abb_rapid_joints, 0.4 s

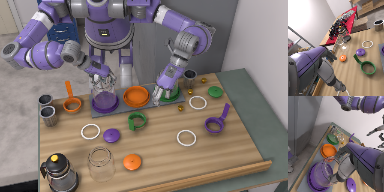R joints 97 32 -67 119 88 -73 -14, 382 32 160, 0 -1 -100, -8 100 -1, 60, tips 16 9 124, 24 85 125, 6 84 125, -10 43 56. L joints 90 64 -37 100 86 -82 -6, 529 299 252, 0 0 -100, -82 58 0, 86, tips 15 4 124, 24 -97 125, 6 -97 125, -10 -40 66. Torso joints 400. Base. Camera 1328 247 1125, -67 -2 -74, -3 100 0
T_ROB_R: MoveAbsJ [96.9,32.2,-66.5,118.8,87.7,-72.8,-13.7], vmax, fine, tool0;
T_ROB_R: g_MoveTo 60.3;
T_ROB_R: Set_thumb [15.6,9.1,124.3];
T_ROB_R: Set_index [23.7,84.5,125.4];
T_ROB_R: Set_middle [5.9,84.2,125.2];
T_ROB_R: Set_ring [-10.0,43.2,56.1];
T_ROB_L: MoveAbsJ [90.5,64.4,-36.6,100.4,86.3,-82.2,-6.0], vmax, fine, tool0;
T_ROB_L: g_MoveTo 85.6;
T_ROB_L: Set_thumb [14.8,3.6,124.3];
T_ROB_L: Set_index [24.1,-97.0,125.3];
T_ROB_L: Set_middle [6.3,-97.1,125.1];
T_ROB_L: Set_ring [-9.8,-39.9,66.2];
Set_torso [400.0];
Set_base [0.0,0.0,0.0];

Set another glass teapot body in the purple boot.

T_ROB_R: MoveAbsJ [96.5,32.3,-66.8,118.7,87.2,-72.5,-14.0], vmax, fine, tool0;
T_ROB_R: g_MoveTo 64.3;
T_ROB_R: Set_thumb [15.8,7.8,124.3];
T_ROB_R: Set_index [23.6,87.2,125.7];
T_ROB_R: Set_middle [5.9,86.6,125.4];
T_ROB_R: Set_ring [-10.0,43.3,56.1];
T_ROB_L: g_MoveTo 85.8;
T_ROB_L: Set_thumb [14.8,4.0,124.2];
T_ROB_L: Set_index [24.0,-97.6,125.2];
T_ROB_L: Set_middle [6.3,-97.2,125.1];
T_ROB_L: Set_ring [-9.8,-39.9,65.4];
Set_base [-0.1,-0.1,0.0];
